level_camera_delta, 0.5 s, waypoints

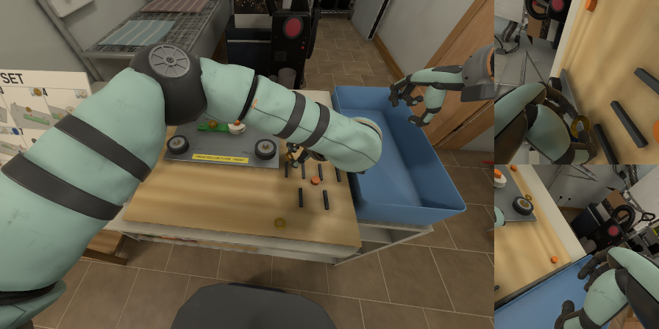R 301 261 297, 0 100 0, -22 0 98, 22, tips 13 16 90, 14 63 91, 5 37 62. L 99 403 302, -44 90 0, 4 2 -100, 11, tips 15 -22 91, 15 -54 91, 5 -38 54. Base. Head 7 42. Camera 445, -3 82 57, 100 3 0

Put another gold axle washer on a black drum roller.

R500501500500500500499t500500500i500500500m500500500 L444454520500500457489t500497498i501504498m500500500 B500500500
